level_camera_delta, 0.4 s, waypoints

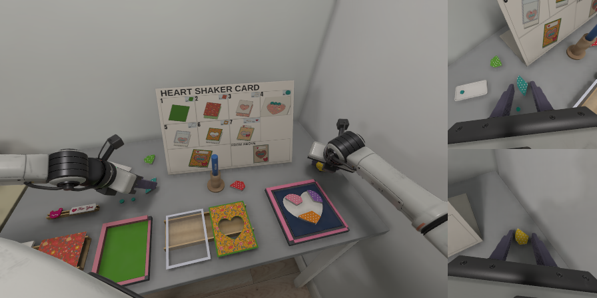R 360 528 467, 27 82 51, 88 0 -47, 50. L -252 511 375, 21 85 49, 92 0 -39, 45. Base. Head 22 44. Camera 553, 0 69 72, 100 0 0

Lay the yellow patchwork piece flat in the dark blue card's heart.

R503510506500500500488 L500500500 B500500500
